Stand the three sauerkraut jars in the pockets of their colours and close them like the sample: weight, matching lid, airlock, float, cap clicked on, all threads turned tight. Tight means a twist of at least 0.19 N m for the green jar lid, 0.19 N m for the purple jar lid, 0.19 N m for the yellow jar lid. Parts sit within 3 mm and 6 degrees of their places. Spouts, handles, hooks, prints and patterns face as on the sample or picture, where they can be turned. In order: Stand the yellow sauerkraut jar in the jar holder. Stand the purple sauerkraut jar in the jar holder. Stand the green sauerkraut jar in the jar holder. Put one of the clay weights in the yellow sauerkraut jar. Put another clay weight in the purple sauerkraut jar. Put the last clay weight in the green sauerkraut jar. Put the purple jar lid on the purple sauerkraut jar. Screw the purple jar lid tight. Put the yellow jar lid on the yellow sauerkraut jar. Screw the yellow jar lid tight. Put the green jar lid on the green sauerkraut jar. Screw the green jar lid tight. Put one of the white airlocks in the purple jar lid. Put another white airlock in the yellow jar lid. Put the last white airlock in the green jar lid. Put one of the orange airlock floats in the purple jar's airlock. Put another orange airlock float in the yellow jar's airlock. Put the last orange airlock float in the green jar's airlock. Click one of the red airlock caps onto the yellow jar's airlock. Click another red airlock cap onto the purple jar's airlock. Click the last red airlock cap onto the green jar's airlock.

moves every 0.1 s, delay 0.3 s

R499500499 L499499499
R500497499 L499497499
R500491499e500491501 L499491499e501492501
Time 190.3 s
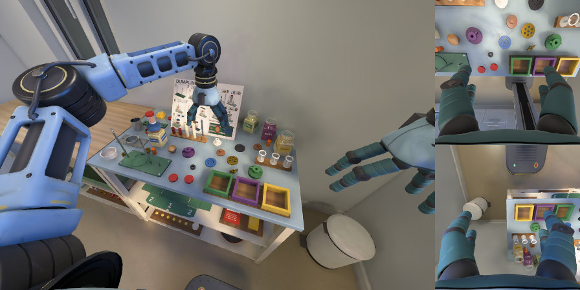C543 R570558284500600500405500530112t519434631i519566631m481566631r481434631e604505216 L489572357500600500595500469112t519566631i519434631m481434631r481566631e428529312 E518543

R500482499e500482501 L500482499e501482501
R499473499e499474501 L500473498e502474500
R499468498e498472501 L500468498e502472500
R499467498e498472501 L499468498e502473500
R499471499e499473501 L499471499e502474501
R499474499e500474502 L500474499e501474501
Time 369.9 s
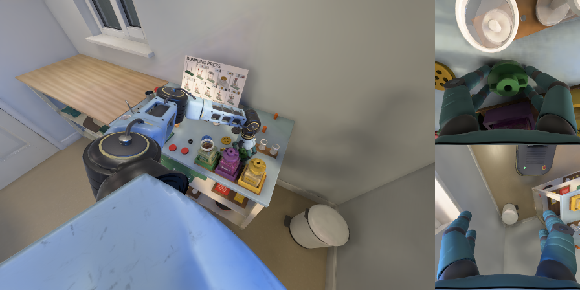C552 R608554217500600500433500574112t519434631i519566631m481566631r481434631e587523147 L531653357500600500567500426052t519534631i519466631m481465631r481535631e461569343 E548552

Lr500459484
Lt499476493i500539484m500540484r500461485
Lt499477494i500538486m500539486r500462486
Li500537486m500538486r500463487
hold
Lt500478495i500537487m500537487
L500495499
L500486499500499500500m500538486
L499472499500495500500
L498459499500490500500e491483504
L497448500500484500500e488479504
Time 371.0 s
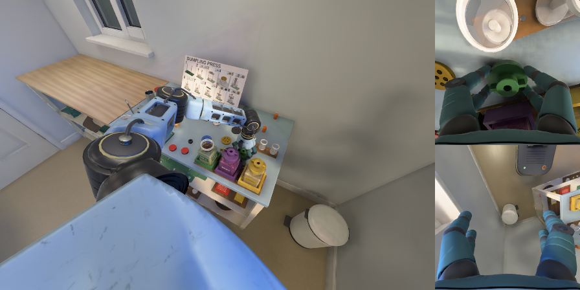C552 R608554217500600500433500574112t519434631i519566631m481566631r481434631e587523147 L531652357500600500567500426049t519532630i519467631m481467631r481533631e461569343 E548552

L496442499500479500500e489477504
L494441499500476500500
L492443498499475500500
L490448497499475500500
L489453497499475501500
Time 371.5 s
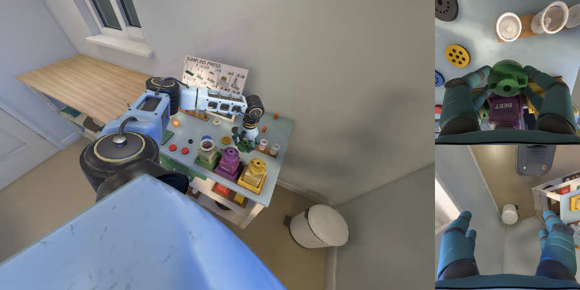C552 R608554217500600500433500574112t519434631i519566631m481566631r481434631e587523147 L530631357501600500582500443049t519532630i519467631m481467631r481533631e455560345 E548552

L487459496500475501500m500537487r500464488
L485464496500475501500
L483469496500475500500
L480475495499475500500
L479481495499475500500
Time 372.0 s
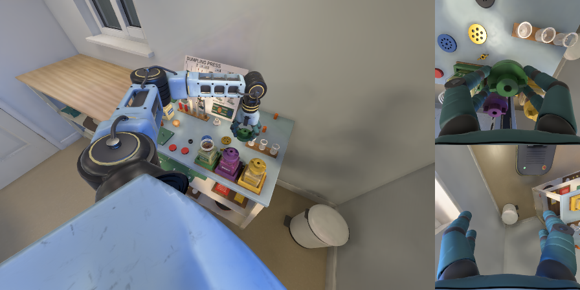C552 R608554217500600500433500574112t519434631i519566631m481566631r481434631e587523147 L526612355501600500597499475049t519532630i519467631m481467631r481533631e449555344 E548552

L477486494499475501500
L475492494500475501500
L474496493500475501500
L473501493500475500500
L472503493499476500500
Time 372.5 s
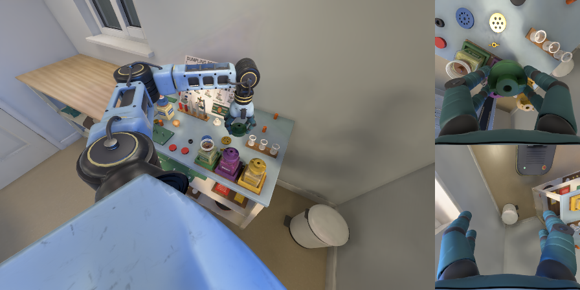C552 R608554217500600500433500574112t519434631i519566631m481566631r481434631e587523147 L518605354501600500600499507049t519532630i519467631m481467631r481533631e443553343 E548552

L472505493499476500500
L472506493499476500500
L473508493500475501500
L474511493500475501500
L477513493500476501500
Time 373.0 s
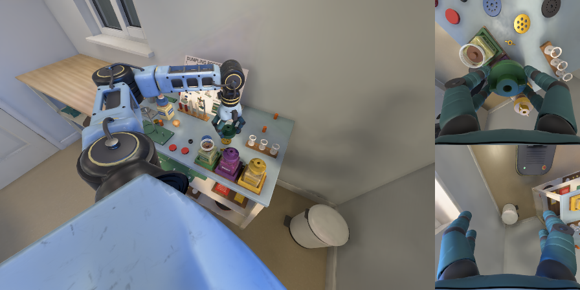C552 R608554217500600500433500574112t519434631i519566631m481566631r481434631e588523147 L507605351501600500591499542049t519532630i519467631m481467631r481533631e432552339 E548552

L481515494500478500500
L485515496500482500500
L490515497500486500500
L494512498499491500500t499478495i501536487m501537487r501464488
Li501536487m501537487r501464488
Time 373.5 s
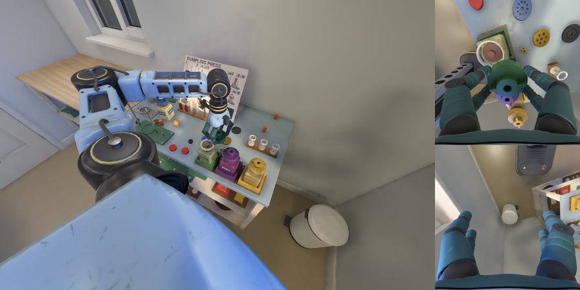C552 R608554217500600500433500574112t519434631i519566631m481566631r481434631e588523147 L498611349500600500571500570049t519532630i519467631m481467631r481533631e423551334 E548552

L499502499500498500500i501536487m501537487r501464488
Li501536487m501537487r501464488
Li501537486m501537486r501464487
Li501537486m501537486r501464487
L499499500i501537486m501537486r501463487
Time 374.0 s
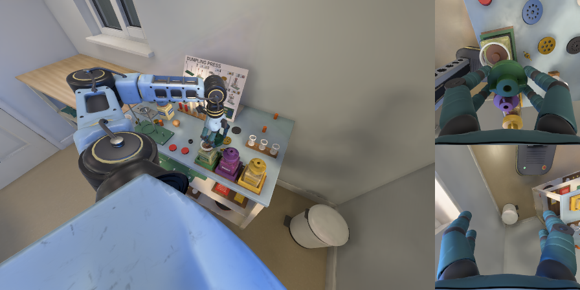C552 R608554217500600500433500574112t519434631i519566631m481566631r481434631e588523147 L496615348500600499563500577049t519533630i519467631m481467631r481533631e421551332 E548552

Li501537486m501537486r501463487
Li501537486m501537486r501463487
Li501537486m501537486r501463487
Li501537486m501537486r501463487
Li501537486m501537486r501463487
L498500499i501537486m501537486r501463487
L492501499i501537486m501537486r501463487
L484502498i501537486m501537486r501463487
L476504498i501537486m501537486r501463487
L473506498i501537486m501537486r501463487
L479509498i501537486m501537486r502463487
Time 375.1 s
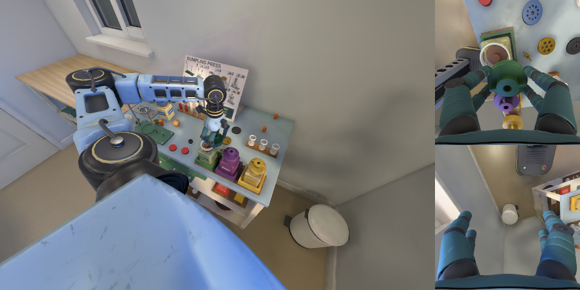C552 R608554217500600500433500574112t519434631i519566631m481566631r481434631e588523147 L495615348500600500563500577049t519533630i519467631m481467631r481533631e421551332 E548552

L488510499i502537486m502537486r502463487
L495510499i502537486m502537486r502463487
L499510499i502537486m502537486r502463487
L500509499i502537486m502537486r502463487
L500508499i502537486m502537486r502463487
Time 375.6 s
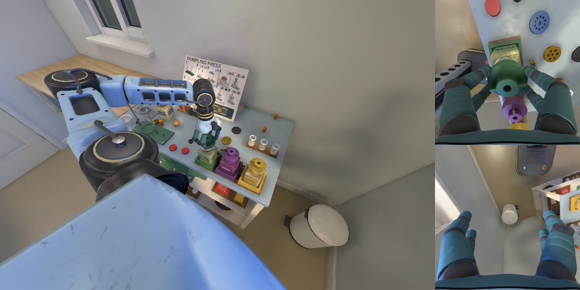C552 R608554217500600500433500574112t519434631i519566631m481566631r481434631e588523147 L487618348500600500563500577049t519533630i519467631m481467631r481533631e415549327 E548552

L499505499i502537486m502537486r502463487
Li502537486m502537486r502463487
Li502537486m502537486r502464487
Li502537486m502537486r502464487
Li502537486m502537486r502464487
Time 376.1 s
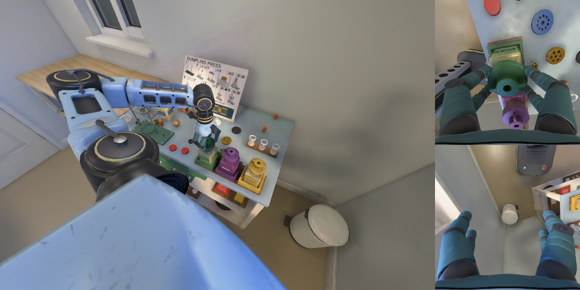C552 R608554217500600500433500574112t519434631i519566631m481566631r481434631e588523147 L487621348500600500563500577050t519533630i519467631m481467631r481533631e415549327 E548552

Li502537486m502537486r502463487
L500501499500507500500i502537486m502537486r502463487
L500501499500520500500i502537486m502537486r502464487
L500501499500537500500i502537486m502537486r502464487
L500501499500552500500i502537486m502537486r502463487
L500501499500561500500i502537486m502537486r502463487
L500501499500566500500i502537486m502537486r502464487
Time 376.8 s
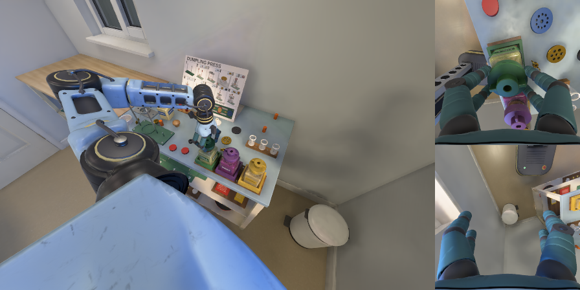C552 R608554217500600500433500574112t519434631i519566631m481566631r481434631e588523147 L487622348500600500572500569049t519533630i519467631m481467631r481533631e415549327 E548552

L500501499500567500500i502536487m502536487r502464487e500502501
L500501499500568500500i502536487m502537487r502464487
L500501499500568500500i502536486m502537486r502464487
L500501499500569500500i502536487m502536487r502464487
L500501499500568500500i502536487m502536487r502464487
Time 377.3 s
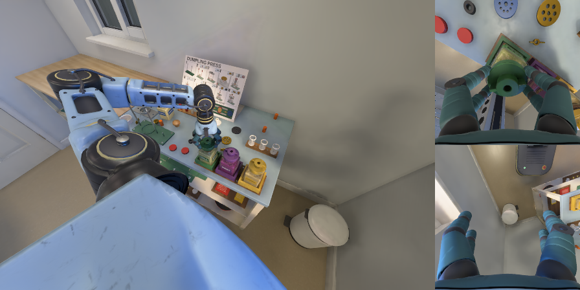C552 R608554217500600500433500574112t519434631i519566631m481566631r481434631e588523147 L487622348500600499600500499049t519533630i519467631m481467631r481533631e415549328 E548552

L499501499500568500500i502536487m502536487r502464487
L499501499500568500500i502536487m502536487r502464487
L499501499500568500500i502536487m502536487r502464487
L499501499500568500500i502536487m502536487r502464488
Re501500500 L499501499500568500500i502536487m502536487r502464488e499503500
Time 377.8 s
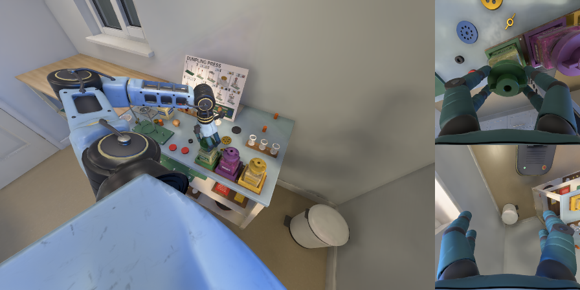C552 R608554217500600500433500574112t519434631i519566631m481566631r481434631e588522147 L487621348500600500556500417049t519533630i519467631m481467631r481533631e416549328 E548552

L499501499500569500500i502536487m502536487r502464487
L499501499500569500500i502536487m502537487r502464488
L499501500500564500500i502536487m502537487r502464488
L499501500500556500500i502536487m502536487r502464487
L499501500500541500500i502536487m502536487r502464487
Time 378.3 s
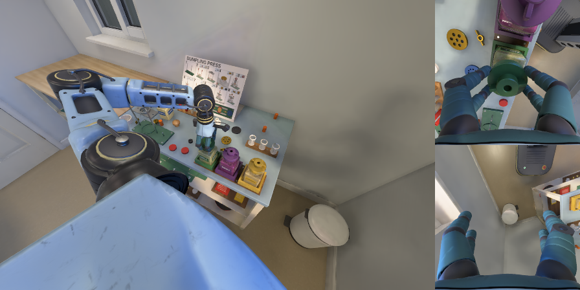C552 R608554217500600500433500574112t519434631i519566631m481566631r481434631e588523147 L487622348500600500453500411049t519533630i519467631m481467631r481533631e415550327 E548552

L499501500500524500500i502536487m502536487r502464488
Li502536487m502537487r502464488
Li502536487m502537487r502464488
Li502536487m502537487r502464488
Li502536487m502536487r502464488
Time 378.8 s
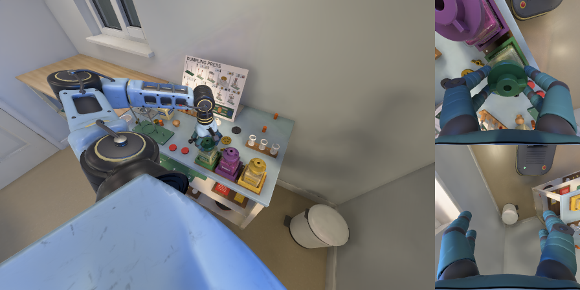C552 R608554217500600500433500574112t519434631i519566631m481566631r481434631e588523147 L487622348500600500410500456049t519533630i519467631m481467631r481533631e415549328 E548552

L499500500i502536487m502536487r502464488
Li502536487m502537487r502464488
Lt499478495i502536487m502537487r502464488
Li502536487m502536487r502464488
Li502536487m502536487r502464488
Li502536487m502537487r503464488
Li503536487m502537487r503464488
Li503536487m503537487r503464488
Lt499479495i502535488m502535488r502466489
Lt499490498i501517496m501518496r501483496
Lt500501500i500499500m500499500r500501500
Lt500502500i500498500m500498500r500502500
Lt500504500i500496500m500496500r500504500
Lt500506500i500494500m500494500r500506500
Lt500506500i500493500m500494500
L500500499t500503500i500496500m500496500r500503500
Lm500499500
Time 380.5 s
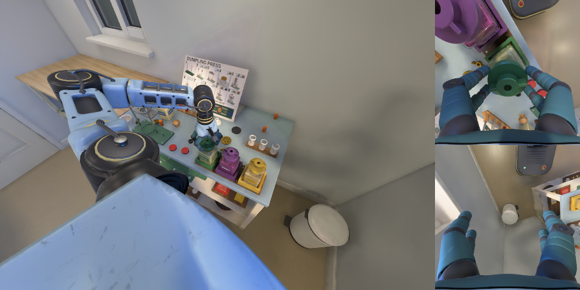C552 R608554217500600500433500574112t519434631i519566631m481566631r481434631e588523147 L487622348500600500409500458057t519537630i519464631m481464631r481537631e415549328 E548552

L500500499500492500500
L499500499500479500500
L499500499500462500500
L499499499501447500500
L500499499501438500500
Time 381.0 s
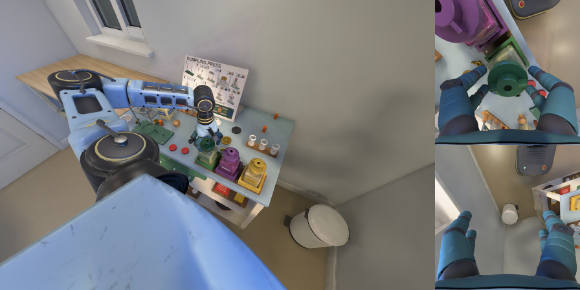C552 R608554217500600500433500574112t519434631i519566631m481566631r481434631e588523147 L487622348500600500411500454066t519541630i519459631m481459631r481541631e415549328 E548552

L500499499500434500500
L500500499500433499500
L499500499500432499500
L499500500500432500500
L499499499500432500500
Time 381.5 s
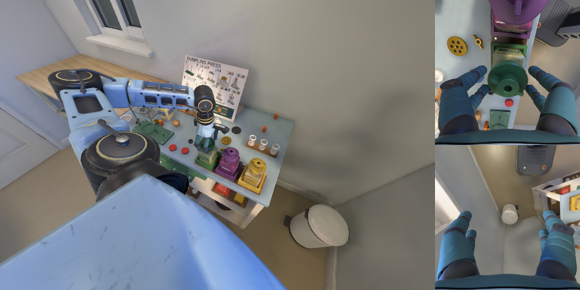C552 R608554217500600500433500574112t519434631i519566631m481566631r481434631e588523147 L487622348500600500469500405066t519541630i519459631m481459631r481541631e415549328 E548552

L499499499500432500500t500500501
L499499499501432500500
L499500499501432500500
L500500499500433500500
Re500500500 L500500499500433499500e499503499
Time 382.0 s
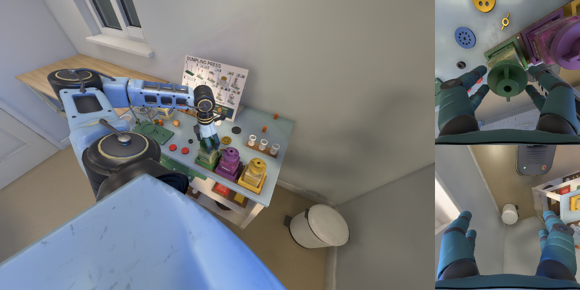C552 R608554217500600500433500574112t519434631i519566631m481566631r481434631e588523147 L487622348500600500569500428066t519541631i519459631m481459631r481541631e415549328 E548552

L500499499500432499500
L499499500500432500500
L499499499500432500500
L499500499500432500500
L500500499500432500500
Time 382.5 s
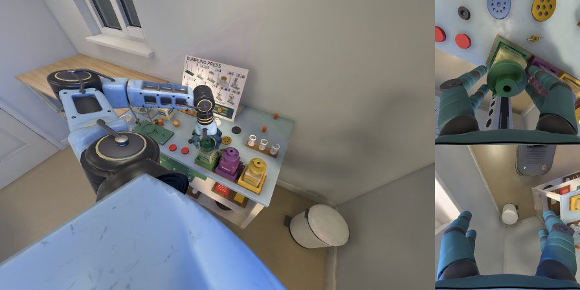C552 R608554217500600500433500574112t519434631i519566631m481566631r481434631e588523147 L487622348501600500600500507066t519541631i519459631m481459631r481541631e415549327 E548552

L500500499500433500500
L500500499500433500500
L499500499500432500500
L499499500500432500500
L499499500500437500500
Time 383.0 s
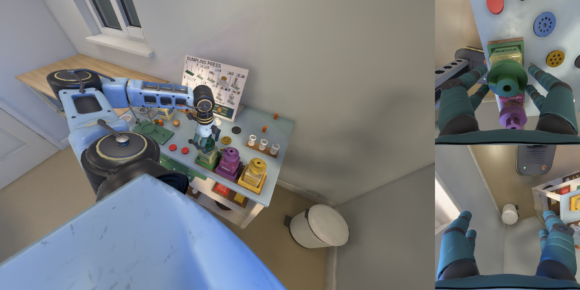C552 R608554217500600500433500574112t519434631i519566631m481566631r481434631e588523147 L487622348500600500551500586066t519541631i519459631m481459631r481541631e415549327 E548552

L500499499500445500500
L500500499500461500500
L500500499500478500500
hold
Lt500499500i500502500m500502500r500498500
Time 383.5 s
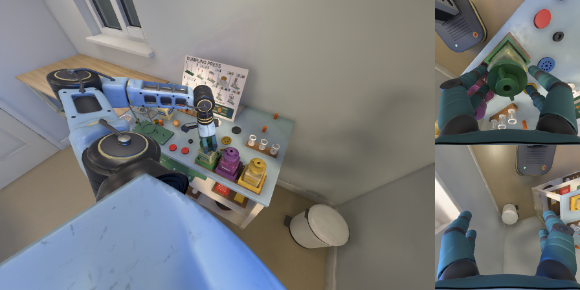C552 R608554217500600500433500574112t519434631i519566631m481566631r481434631e588523147 L487622348500600500464500593066t519541631i519459631m481459631r481541631e415549327 E548552

L499499499t500490500i500505500m500505500r500494500
Li500505500m500505500
Lt500495499i500505500m500505500r500495500
Lt500501499i500505500m500505500r500495500
Li500505500m500501500
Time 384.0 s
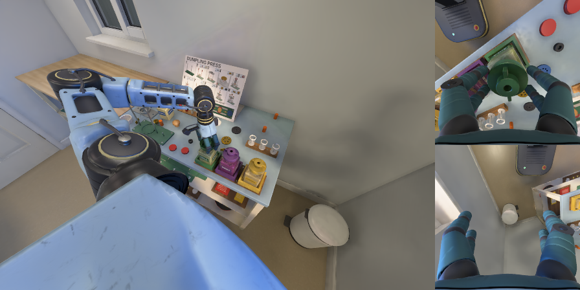C552 R608554217500600500433500574112t519434631i519566631m481566631r481434631e588523147 L487622348500600500453500588058t519536631i519462631m481462631r481538631e415549328 E548552

Lt500492499i500510499m500510499r500490499
Lt500480496i500525494m500525494r500475494
Lt500471492i500538487m500539487r500461486
Lt499472491i500540485m500540485r500460484
Lt499473492
Lt499474492i500539485r500462485
Lt499475493i500538486m500538486r500464486
Li500537487m500537487r500464487
Lt500476493r500465487
L500499499501503500500t500476494i500536488
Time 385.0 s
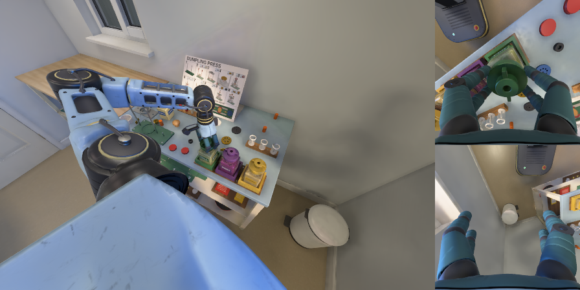C552 R608554217500600500433500574112t519434631i519566631m481566631r481434631e588523147 L487622348500600500453500588050t519532630i519466631m481466631r481532631e415549327 E548552

L500499499501515500500m500536488r500465488
L500499499500529500500
Re500500500 L499499499500546500500t499477494e499503499
L499500499500558500500
L499500499501566500500
L499500499501569500500
L499500499500569500500
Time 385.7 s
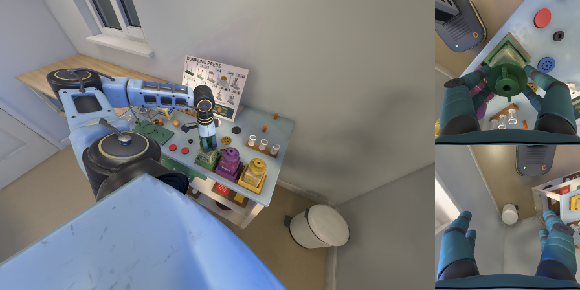C552 R608554217500600500433500574112t519434631i519566631m481566631r481434631e588523147 L487622348500600500486500599050t519532630i519466631m481466631r481532631e415549327 E548552

L499499499500569500500
L499500499500569500500
L499500499501569500500
L499500499501569500500
L499499499501569500500
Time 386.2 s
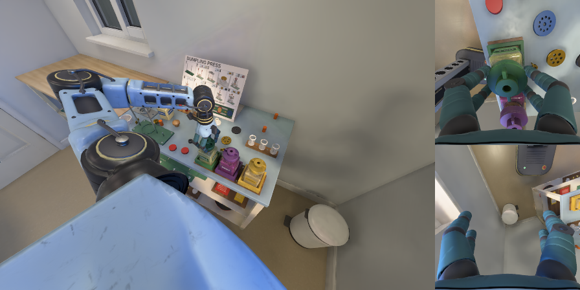C552 R608554217500600500433500574112t519434631i519566631m481566631r481434631e588523147 L487622348500600499568500574050t519532630i519466631m481466631r481532631e415549327 E548552

L499499500500569500500
L499500500500569500500
L499500500500569500500
L500500500500569500500
Re500500499 L500500500500570500500e500503500
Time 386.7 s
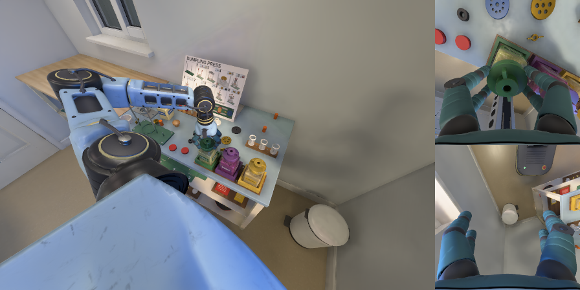C552 R608554217500600500433500574112t519434631i519566631m481566631r481434631e588523147 L487622348500600500599500484050t519532630i519466631m481466631r481532631e415549328 E548552

L500500500500570500500
L500499499500569500500
L500500499500567500500
L500500499500558500500
L500499499500547500500
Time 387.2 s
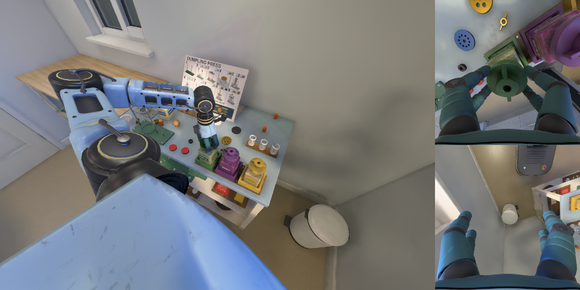C552 R608554217500600500433500574112t519434631i519566631m481566631r481434631e588523147 L487623348500600500531500405050t519532630i519466631m481466631r481532631e416550328 E548552

L500499499500536500500
L500499499500529500500
L501499499500523500500
L501499499500518500500
L501499499500511500500
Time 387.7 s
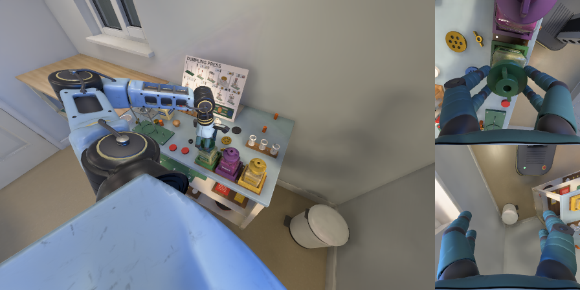C552 R608554217500600500433500574112t519434631i519566631m481566631r481434631e588523147 L487623348500600500459500409050t519532630i519466631m481466631r481532631e416549328 E548552

hold
hold
hold
L500499499500500500500
hold
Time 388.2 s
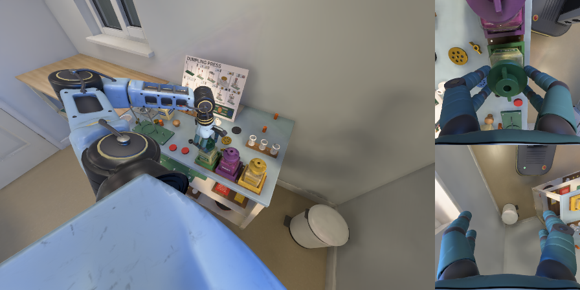C552 R608554217500600500433500574112t519434631i519566631m481566631r481434631e588523147 L487623348500600500443500418050t519532630i519466631m481466631r481532631e416549328 E548552

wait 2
Lt499482497i500529492m500529492r500472492
Lt500493499i500511498m500511498r500489498
L501499499500501500500t500501500i500499500m500499500r500501500
Lt500503500i500497500m500497500r500503500
Lt500504500i500495500m500495500r500504500
Lt499507500i500492500m500492500r500507500
Li500495500m500494500r500507500
Lm500497500r500505500
Lr500501500
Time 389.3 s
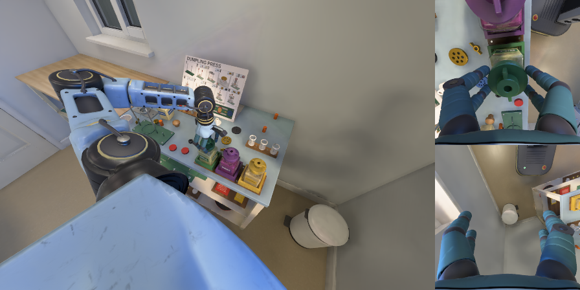C552 R608554217500600500433500574112t519434631i519566631m481566631r481434631e588523147 L487623348500600500442500418059t519537630i519462631m481462631r481537631e416549328 E548552

hold
Lt500500501
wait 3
L499490499
L499481499i500502500m500502500r500498500
L499469499t500499500i500501500m500501500r500499500
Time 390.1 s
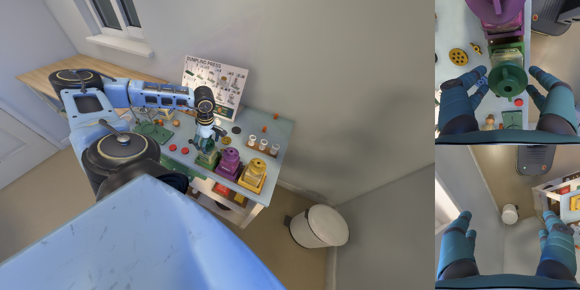C552 R608554217500600500433500574112t519434631i519566631m481566631r481434631e588523147 L487623348500600500442500418067t519542631i519459631m481458631r481542631e416549328 E548552

L501463499t500497500i500502500m500503500r500497500
L509458501500501500500t500493500i500511500m500511500r500489500
L517458504t500496500i500504500m500504500r500495500
L529468507500501500500t500494499i500509499m500509499r500491499
L537482509500501500500t500486497i500520496m500520496r500480496
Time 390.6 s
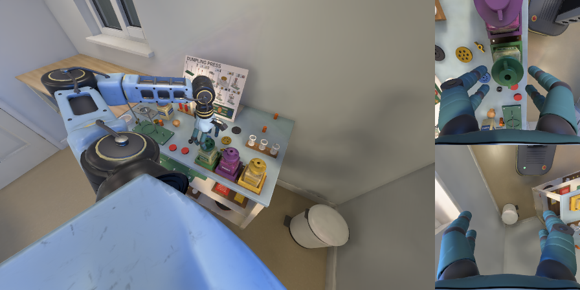C552 R608554217500600500433500574112t519434631i519566631m481566631r481434631e588523147 L487611348500600500442500419061t519539631i519462631m481462631r481538631e415548327 E548552

L544498511t500496500i500506500m500506500r500494500
L548509512500501500500t500490499i500513498m500514498r500487498
L552518512500501499500t500503502i500492502m500492502r500508502
L554525513501502499500t500500501i500495501m500495501r500505501
L556530513e554515518
